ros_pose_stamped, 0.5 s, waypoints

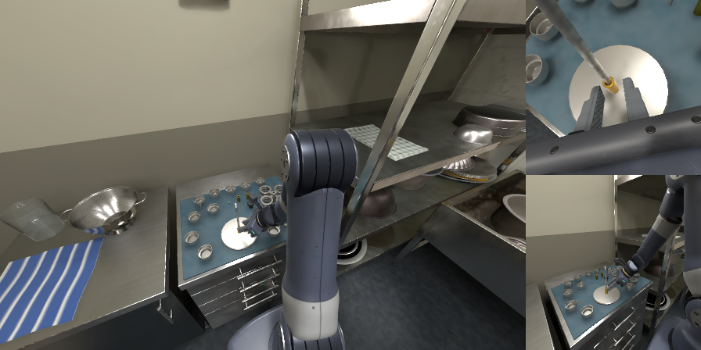R 461 28 65, 50 50 -71, 70 -71 -1, 27. Base. Camera 21 121 671, 73 -30 -61, -38 -93 0
pose: {position: {x: 0.4612, y: 0.0280, z: 0.0646}, orientation: {x: -0.855, y: -0.352, z: -0.352, w: 0.147}}
gripper: {position: 0.0272}
base: {forward: 0.0000, left: 0.0000, turn_left: 0.000}

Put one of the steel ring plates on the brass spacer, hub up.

pose: {position: {x: 0.5257, y: -0.0775, z: 0.1047}, orientation: {x: -0.880, y: -0.283, z: -0.362, w: 0.120}}
gripper: {position: 0.0332}
base: {forward: 0.0002, left: 0.0001, turn_left: 0.000}
